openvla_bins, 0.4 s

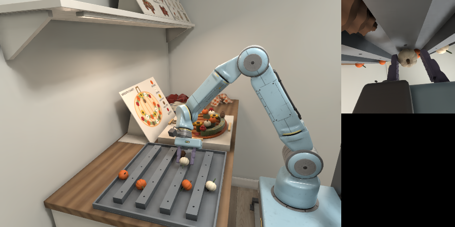R 36 182 836, -16 94 -32, 95 6 -30, 44. Base. Camera 1363, -4 -94 -34

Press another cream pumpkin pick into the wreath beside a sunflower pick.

128 128 128 128 129 128 13 128 128 128
